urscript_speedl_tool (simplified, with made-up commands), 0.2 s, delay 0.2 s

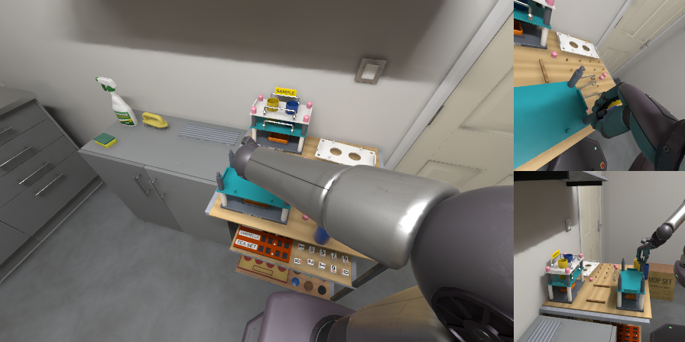R 97 498 356, 5 100 3, 92 -6 40, 11, tips 15 31 124, 24 56 125, 8 58 125, -10 43 55, -22 41 51. Base. Camera 1517, 0 75 66, 100 0 0

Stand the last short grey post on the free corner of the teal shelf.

speedl(in_tool([0.000, 0.001, 0.006, 0.00, 0.00, 0.00]), a=5)
rq_move(254)
set_thumb([0.000, 0.000, 0.000])
set_index([0.000, 0.000, 0.000])
set_middle([0.000, 0.000, 0.000])
set_ring([0.000, 0.000, 0.000])
set_little([0.000, 0.000, 0.000])
set_base([0.000, 0.000, 0.00])
